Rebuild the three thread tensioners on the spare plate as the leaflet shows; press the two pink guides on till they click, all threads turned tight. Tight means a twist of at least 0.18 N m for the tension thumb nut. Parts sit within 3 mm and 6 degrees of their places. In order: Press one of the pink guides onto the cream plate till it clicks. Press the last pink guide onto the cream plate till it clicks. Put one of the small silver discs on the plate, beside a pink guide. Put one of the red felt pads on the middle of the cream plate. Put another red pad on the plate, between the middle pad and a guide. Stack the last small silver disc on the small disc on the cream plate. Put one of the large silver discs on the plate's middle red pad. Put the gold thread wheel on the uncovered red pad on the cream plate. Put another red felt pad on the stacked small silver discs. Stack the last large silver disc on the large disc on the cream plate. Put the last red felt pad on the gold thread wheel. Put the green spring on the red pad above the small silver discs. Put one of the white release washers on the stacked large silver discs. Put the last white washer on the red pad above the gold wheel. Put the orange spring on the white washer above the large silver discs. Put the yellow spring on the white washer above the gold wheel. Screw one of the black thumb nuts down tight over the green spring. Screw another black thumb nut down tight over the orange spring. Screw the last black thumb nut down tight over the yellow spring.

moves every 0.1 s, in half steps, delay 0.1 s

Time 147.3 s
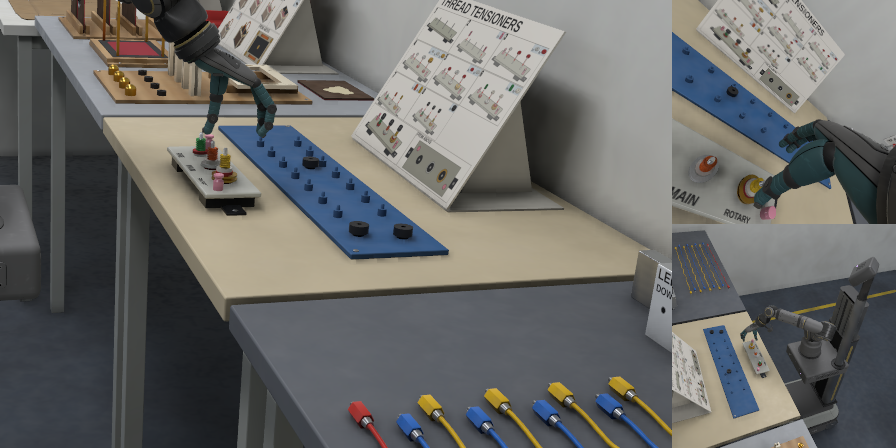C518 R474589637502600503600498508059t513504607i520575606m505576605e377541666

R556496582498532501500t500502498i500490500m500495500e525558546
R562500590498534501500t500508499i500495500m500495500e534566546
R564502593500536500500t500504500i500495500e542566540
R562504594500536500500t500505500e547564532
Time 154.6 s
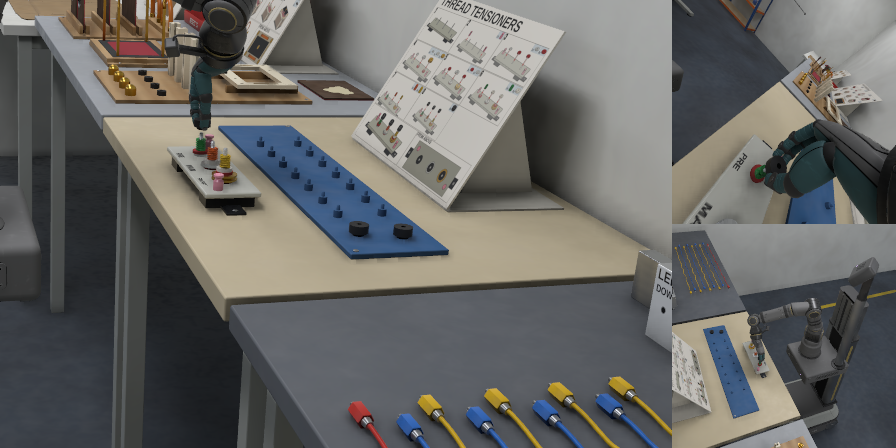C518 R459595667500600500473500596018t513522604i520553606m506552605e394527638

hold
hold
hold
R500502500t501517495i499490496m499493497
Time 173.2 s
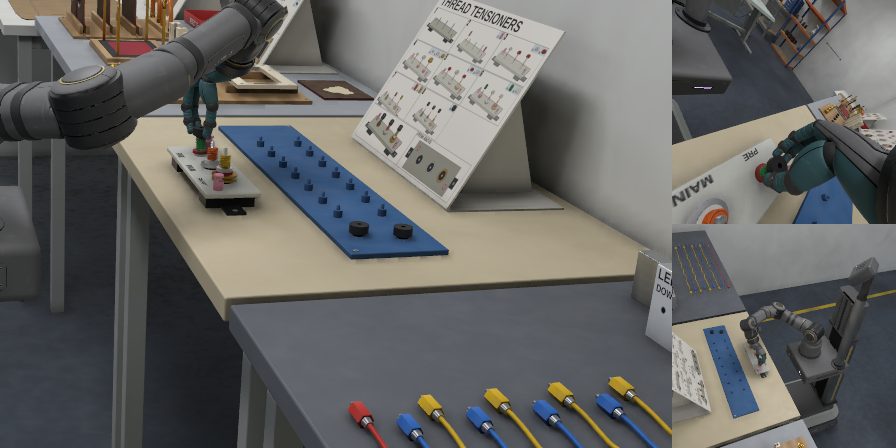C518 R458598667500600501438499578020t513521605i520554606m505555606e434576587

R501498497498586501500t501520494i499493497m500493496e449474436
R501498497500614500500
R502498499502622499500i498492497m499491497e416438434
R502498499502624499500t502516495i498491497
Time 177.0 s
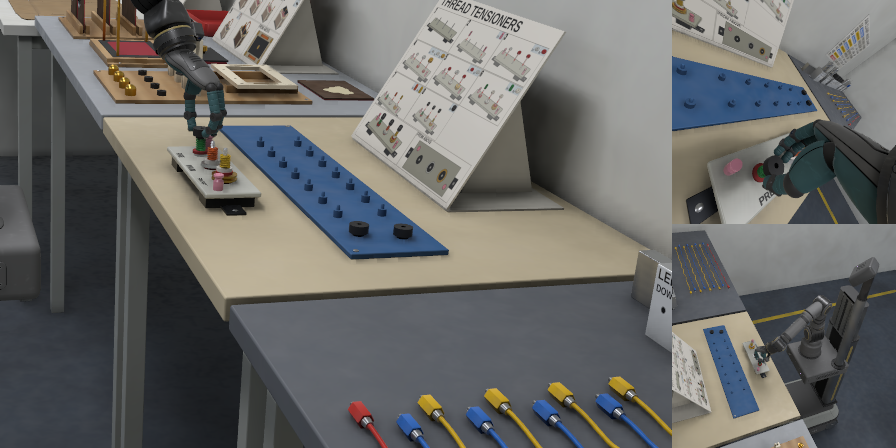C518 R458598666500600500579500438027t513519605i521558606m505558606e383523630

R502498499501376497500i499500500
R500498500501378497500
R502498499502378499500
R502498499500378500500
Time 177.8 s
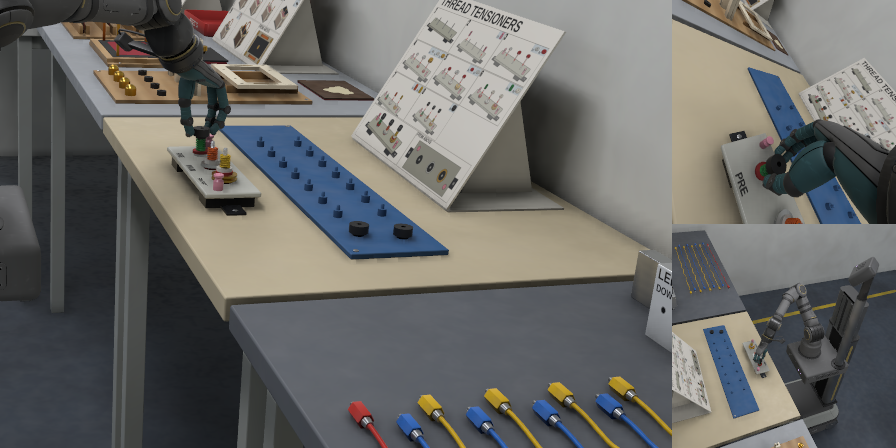C518 R458598666500600500562500579026t513520605i520559606m505559606e407549575

R503502501500376500500
R501502502500376500500e591586549
R500500500500376500500
R500500500500382500500t500505500i500496500m500496500
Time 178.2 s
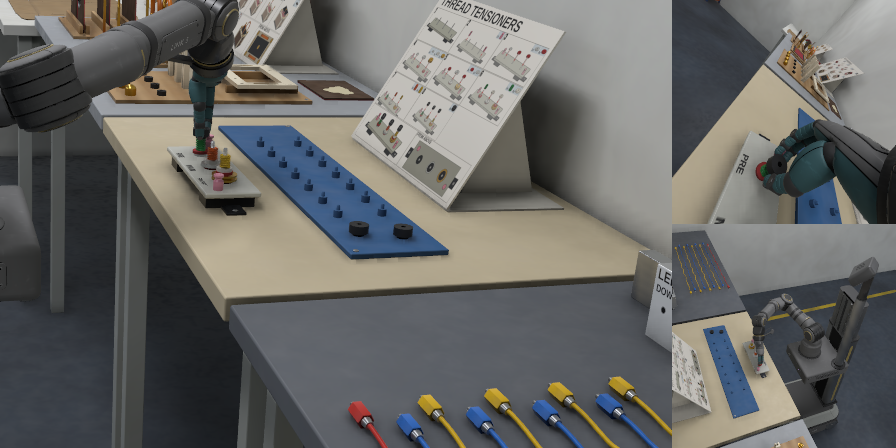C518 R458599666500600500488500599026t513520605i520558606m505559606e424570576

R500498500500420500500t500507500i500494500m500494500e548524561
Rt500507500i500494500m500494500
Rt500505498i500498499m500498499
R502500499499510498500t500511496i499496498m500496497
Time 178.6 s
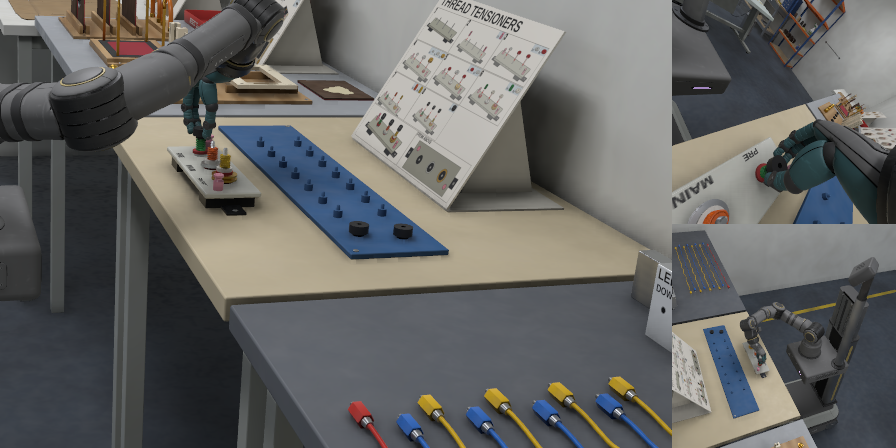C518 R458599667499600501438499578020t513522606i520555606m505555606e434576587

R502500499499546498500t501517494i499493497m500493496
R501498497499586498500t501519494i499492498m500492497
R499496498500614500500t502518495e427454424
R499496498500622500500t502517495
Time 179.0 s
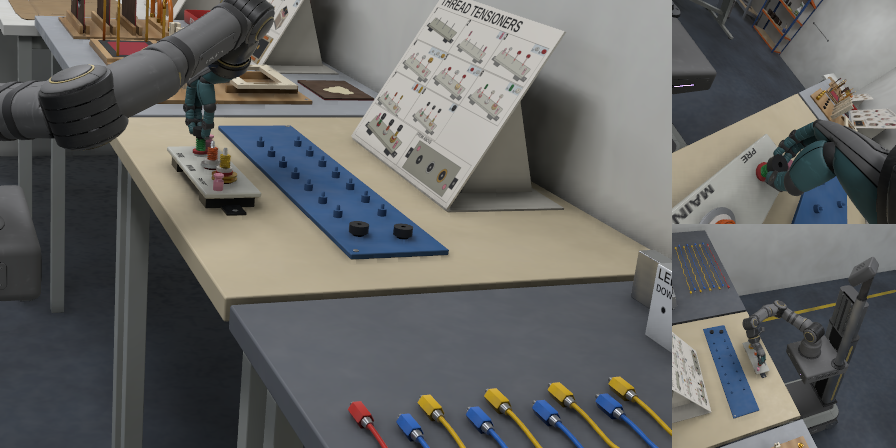C518 R458599667500600500459501591018t512524604i520555605m506555605e430574582

R500496500502624499500i498491498m499491497
R500498500502624499500e403388483
R502498499502624499500
R502498499502624499500
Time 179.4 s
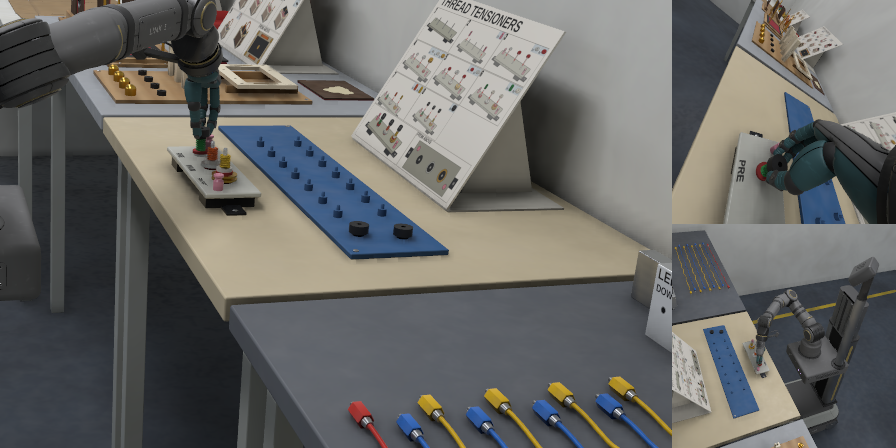C518 R458599667500600499544501590018t512525605i520555606m505555606e410553574

R502498499502624499500
R502498499502624499500
R502498499500624500500
R502498499500624500500
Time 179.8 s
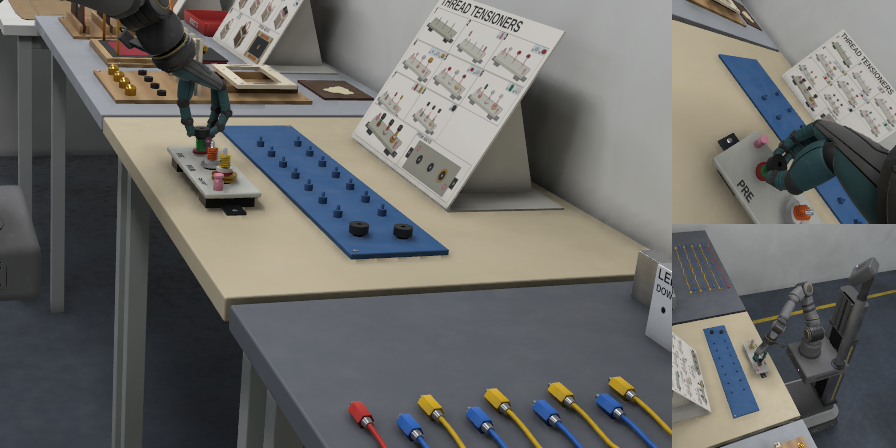C518 R458599667500600500591500542018t513525605i520556606m505555606e396534588

R501498497500622500500
R501498497499622498500
R503496496497624499500
R503496496499624498500e446520698
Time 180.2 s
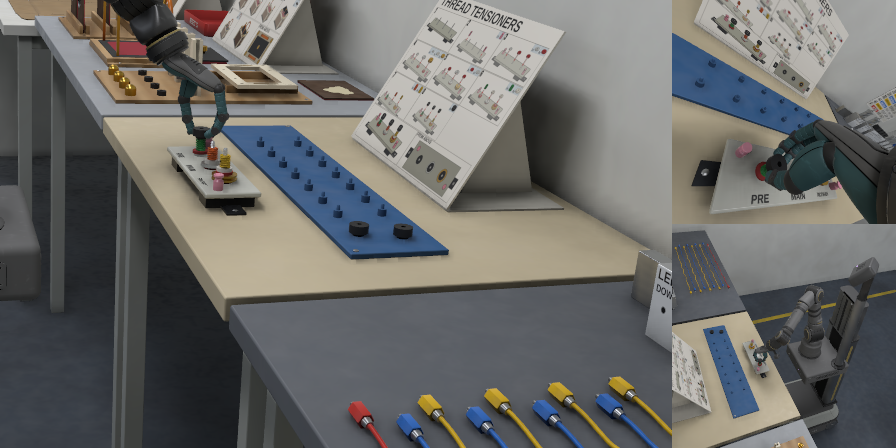C518 R458599667500600501594501466018t514524605i520555606m505554605e388523615

R501496497500624500500
R501498497501622502500e508558648
R501498497501622502500
R501498497501622502500e557566592
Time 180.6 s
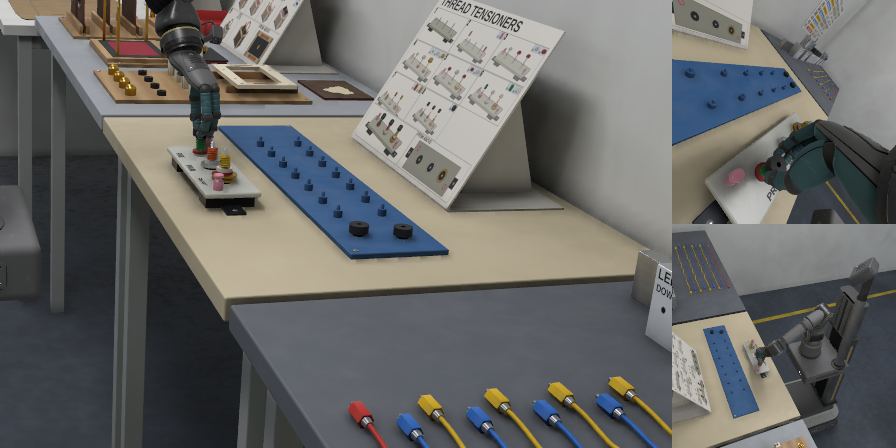C518 R458599667500600500542500409018t514524605i520555606m505554605e381530649

R501498497500622500500
R501498497501616502500t500517494i499491497m500494497e572556542
R500496496501580502500
R500496496501540502500
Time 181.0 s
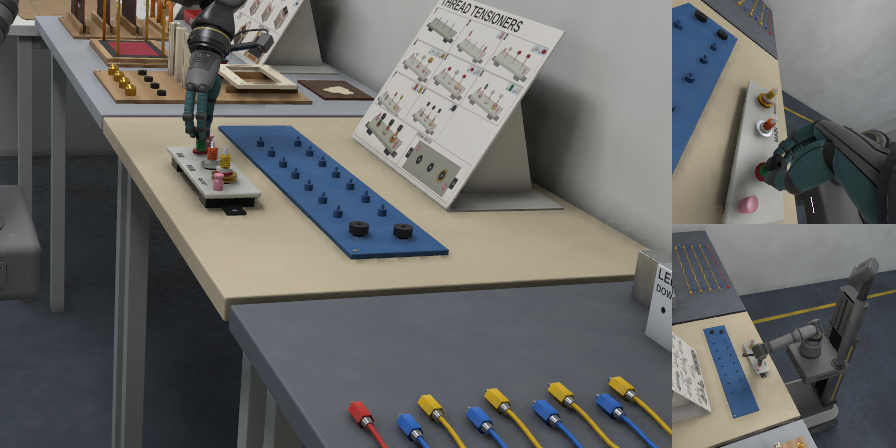C518 R458599667501600499467500406018t514524605i520555606m505554605e392541664

hold
hold
hold
R499496498502498499500t500509498i499496499m500497499
R499496498502490499500t500501500i500500501m500499500
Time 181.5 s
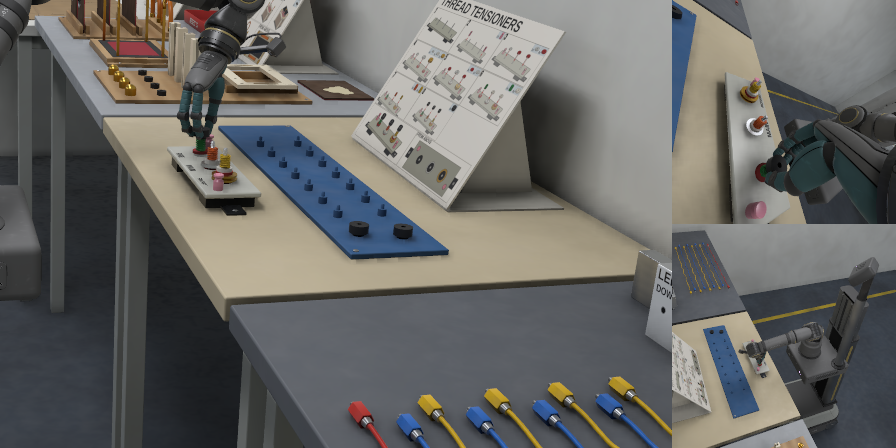C518 R458599667500600499450499413018t513523605i520554605m505554605e396544665

R500496496502454499500t500499500i500501500m500501500
R501498497500414500500t500499500i500501500m500502500e446458471
R501498497500386500500t500498499i500502499
R501498497500376500500t499498500i500503500m500503500
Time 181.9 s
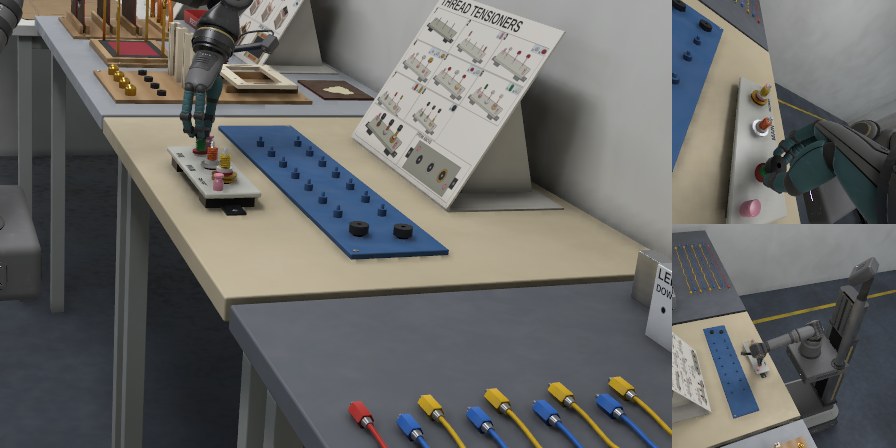C518 R458599667500600500473500404022t513521605i520556606m505555605e391540663

R501498497500374500500t499498500i500503500e444430400
R501498497500374500500t499498500
R502498499500374500500t500500499
R500502500500376500500t500501500
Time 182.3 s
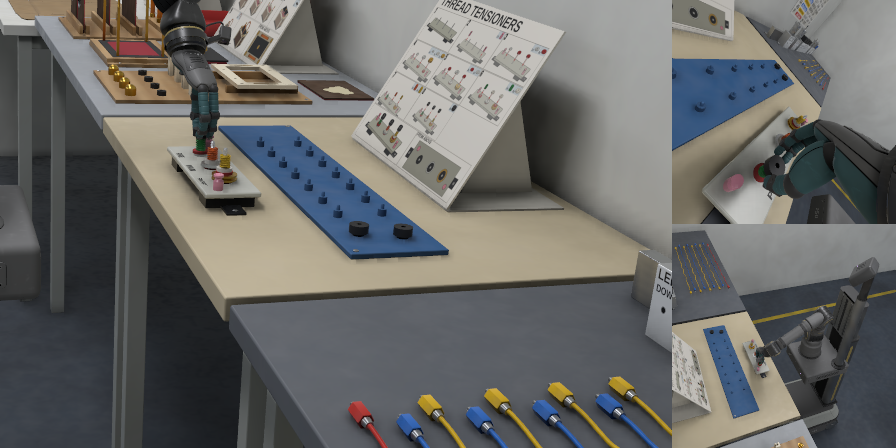C518 R458598666500600500549500413027t512519605i520559606m505558605e380528647

R500504500500376500500e569486292
R503506501501376502500
R504498500502378499500
R501496502502378499500m500501500
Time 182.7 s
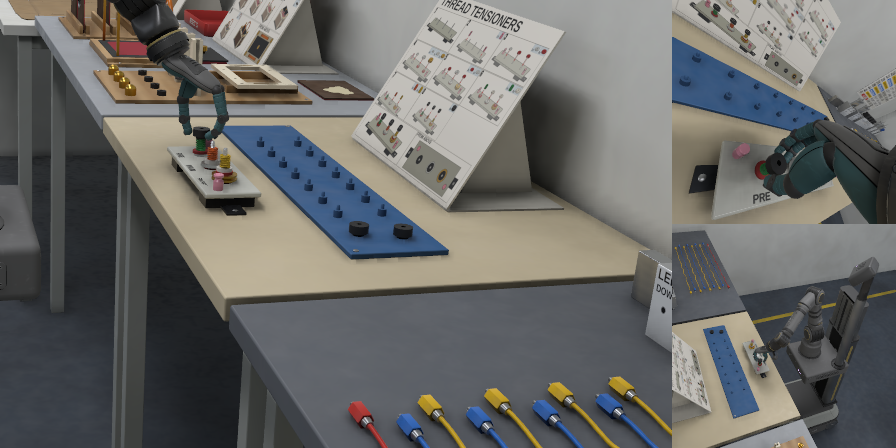C518 R458599666499600500597501474026t513519605i520559606m505558605e390524611

R502498499502378499500
R501498497502378499500
R504500498502378499500
R502500499500376500500
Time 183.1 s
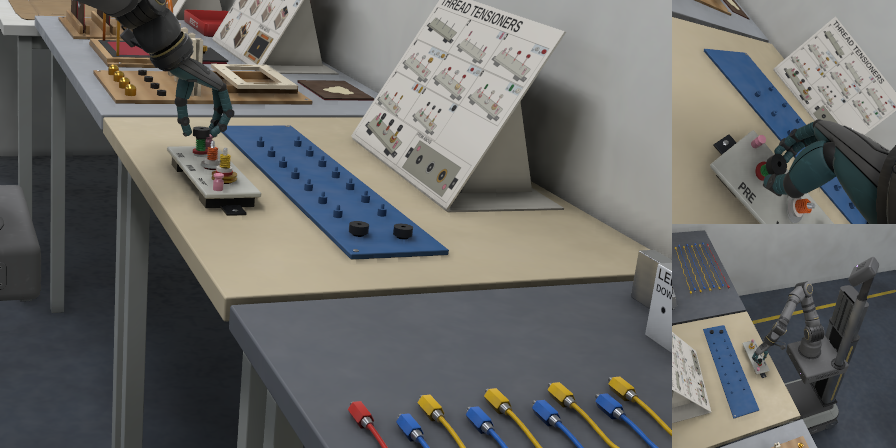C518 R458599667500600500587500550027t513520605i520559606m505559605e400538583

R502502499500376500500
R502502499500376500500
R503500501500376500500e593610521
R501500502500376500500
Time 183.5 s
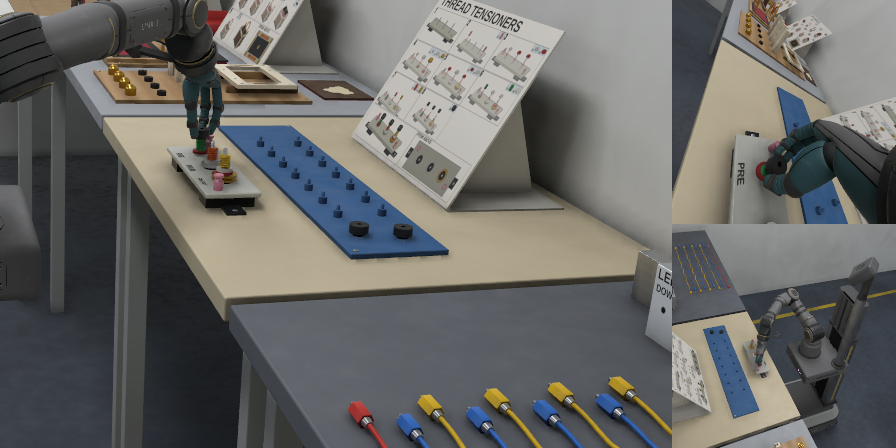C518 R458599666500600500527500596027t513520605i520559606m505559605e416562573

R501500502500376500500e584564570
R500500500500382500500t500504500i500496500m500497500
R500500500500420500500t500506500i500493500m500495500
Rt500506500m500495500
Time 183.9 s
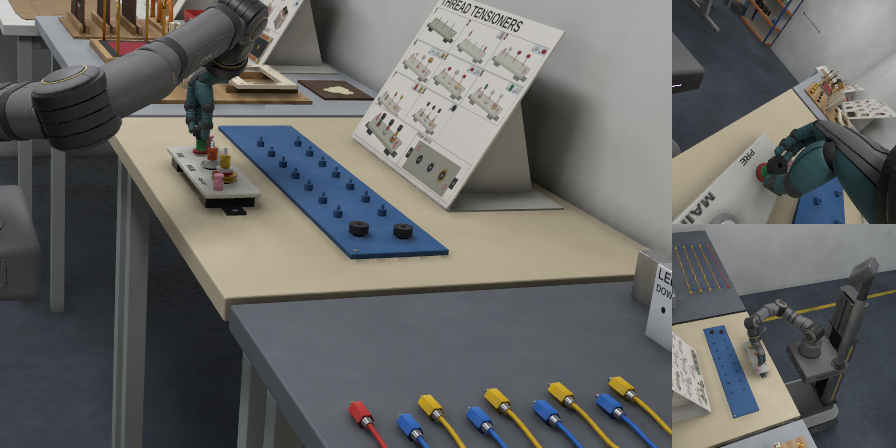C518 R458599667500600501451499587025t513520605i520558606m505558605e432576584

Rt500500499i500493500m500495500
R502498499499508498500t500505498i499497499m500498499
R502498499499546498500t501512497i499495498m500496498e476492465
R501498497499588498500t501518495i498493497m500494497
